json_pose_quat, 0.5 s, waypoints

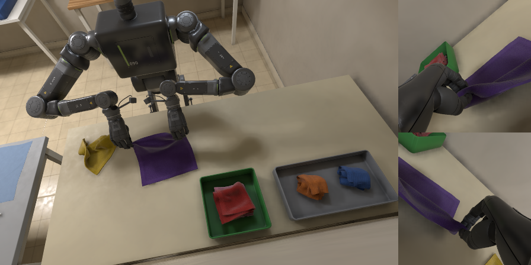R 359 -131 116, 11 1 -99, 99 13 11, 1, tips 13 43 122, 16 60 126, 4 58 126, -12 51 122, -28 52 109. L 363 93 117, 12 1 -99, -99 -4 -12, 0, tips 19 -46 122, 22 -61 127, 3 -56 125, -12 -51 122, -28 -53 109. Base. Camera 824 210 910, -50 -2 -87, 14 99 -10
{"right": {"position": [0.359, -0.131, 0.116], "rotation": [0.036, 0.657, 0.752, 0.041], "gripper": 0.001, "thumb": [0.013, 0.043, 0.122], "index": [0.016, 0.060, 0.126], "middle": [0.004, 0.058, 0.126], "ring": [-0.012, 0.051, 0.122], "little": [-0.028, 0.052, 0.109]}, "left": {"position": [0.363, 0.093, 0.117], "rotation": [0.044, -0.718, 0.693, -0.041], "gripper": 0.000, "thumb": [0.019, -0.046, 0.122], "index": [0.022, -0.061, 0.127], "middle": [0.003, -0.056, 0.125], "ring": [-0.012, -0.051, 0.122], "little": [-0.028, -0.053, 0.109]}, "base": [0.000, 0.000, 0.000]}

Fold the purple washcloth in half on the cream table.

{"right": {"position": [0.397, -0.125, 0.109], "rotation": [-0.013, 0.660, 0.751, -0.014], "gripper": 0.000, "thumb": [0.019, 0.069, 0.109], "index": [0.020, 0.038, 0.117], "middle": [0.005, 0.048, 0.121]}, "left": {"position": [0.384, 0.097, 0.110], "rotation": [-0.015, -0.742, 0.671, 0.011], "thumb": [0.020, -0.068, 0.110], "index": [0.020, -0.039, 0.117], "middle": [0.005, -0.049, 0.121]}}
